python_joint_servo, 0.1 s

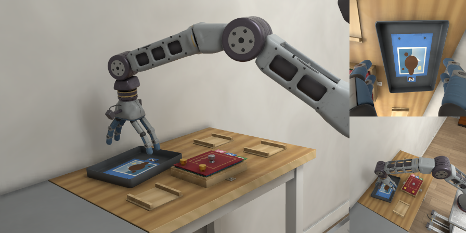R joints -21 47 59 -4 72 11, 976 235 93, 6 -6 -100, 98 18 5, 126, tips 18 -83 141, 18 82 142, -18 82 142, -18 -82 141. Torso joints 374. Base. Camera -68 998 492, 72 -65 -24, -68 -73 -6
arm.servo_j([-0.358, 0.824, 1.034, -0.078, 1.248, 0.200])
arm.gripper.move(0.126)
arm.move_thumb(0.018, -0.083, 0.141)
arm.move_index(0.018, 0.082, 0.142)
arm.move_middle(-0.018, 0.082, 0.142)
arm.move_ring(-0.018, -0.082, 0.141)
torso.move(0.374)
base.move(0.000, 0.000, 0.000)

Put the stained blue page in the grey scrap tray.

arm.servo_j([-0.352, 0.632, 1.303, -0.057, 1.075, 0.197])
arm.move_thumb(0.018, -0.094, 0.133)
arm.move_index(0.018, 0.094, 0.134)
arm.move_middle(-0.018, 0.094, 0.134)
arm.move_ring(-0.018, -0.094, 0.133)
